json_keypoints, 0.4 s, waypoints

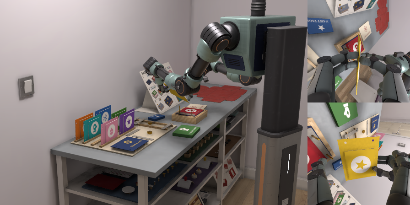R 589 -45 199, 1 81 -59, -22 58 79, 126, tips 0 -85 139, 12 84 141, -12 84 141. L 640 26 215, 21 -72 -66, -7 -69 72, 0, tips 0 10 128, 12 -8 130, -12 -8 130. Base. Camera -1123 1437 741, 78 -57 -26, -59 -81 0
{"right": {"points": [587.4, -141.6, 270.0, 604.4, -86.8, 141.8, 572.7, -2.5, 256.9], "thumb": [0.0, -85.1, 139.5], "index": [11.5, 83.7, 140.6], "middle": [-11.5, 84.0, 140.6]}, "left": {"points": [615.8, 112.0, 295.0, 639.6, 18.8, 222.6, 641.1, 32.7, 208.0], "thumb": [0.0, 9.7, 128.3], "index": [11.5, -7.6, 129.6], "middle": [-11.5, -7.7, 129.7]}, "base": [0.0, 0.0, 0.000]}

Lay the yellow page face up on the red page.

{"right": {"points": [587.4, -141.4, 270.0, 604.3, -86.6, 141.7, 572.9, -2.3, 256.8], "thumb": [0.0, -84.6, 139.9], "index": [11.5, 83.8, 140.5], "middle": [-11.5, 83.6, 140.5]}, "left": {"points": [615.3, 107.0, 293.0, 638.8, 12.2, 222.6, 639.9, 25.8, 207.5], "thumb": [0.0, 5.8, 125.7], "index": [11.5, -4.2, 127.8], "middle": [-11.5, -4.2, 127.8]}, "base": [0.0, 0.1, 0.000]}
